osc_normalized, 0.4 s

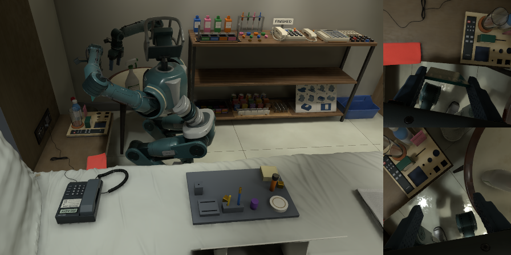R 403 -139 793, 23 -2 -97, -10 -100 0, 75. L 388 174 808, 24 6 -97, 21 -98 -1, 59. Base. Camera -414 1402 1547, 16 -80 -59, -97 -22 4

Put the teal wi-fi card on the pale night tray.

[-0.060, -0.181, 0.115, 0.000, -0.062, -0.120, -0.36, 0.027, -0.029, -0.022, 0.000, 0.000, 0.000, -0.03, 0.000, 0.000, 0.000]
